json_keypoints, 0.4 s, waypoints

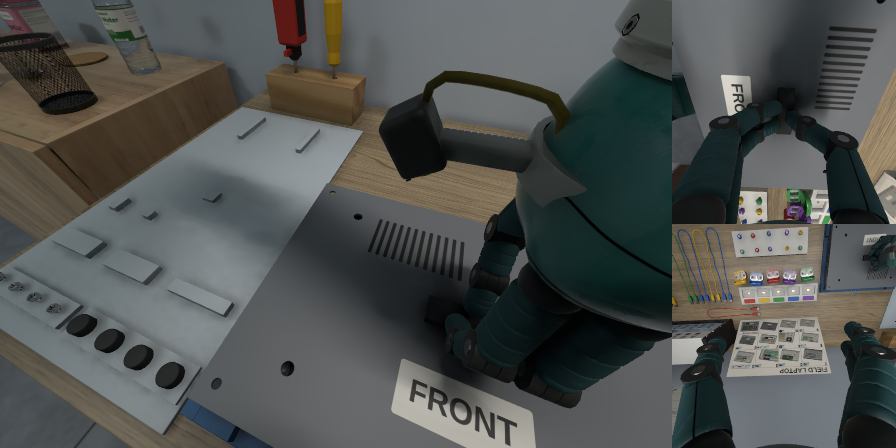R 398 -388 484, 0 0 -100, 0 100 0, 126, tips 0 -75 146, 12 74 147, -12 74 147. L 274 -37 71, 0 0 -100, 100 0 0, 3, tips 0 10 144, 12 -11 146, -12 -11 146. Base. Head 22 49. Camera 179 29 237, 61 24 -75, 37 -93 0
{"right": {"points": [397.4, -388.2, 604.4, 397.7, -461.2, 484.4, 397.8, -315.1, 484.5], "thumb": [0.0, -74.9, 145.6], "index": [11.5, 73.6, 146.7], "middle": [-11.5, 73.6, 146.7]}, "left": {"points": [274.3, -37.4, 191.2, 286.0, -37.5, 71.2, 262.6, -37.4, 71.2], "thumb": [0.0, 9.8, 144.2], "index": [11.5, -10.6, 145.9], "middle": [-11.5, -10.7, 145.6]}, "base": [0.0, 0.0, 0.000], "head": [0.379, 0.851]}

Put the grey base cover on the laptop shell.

{"right": {"points": [397.8, -388.0, 604.4, 397.9, -461.1, 484.4, 397.9, -315.0, 484.4]}, "left": {"points": [273.6, -36.3, 177.1, 283.6, -36.4, 57.1, 263.6, -36.3, 57.1], "thumb": [0.0, -4.7, 136.8], "index": [11.5, 2.4, 139.9], "middle": [-11.5, 1.4, 139.6]}}
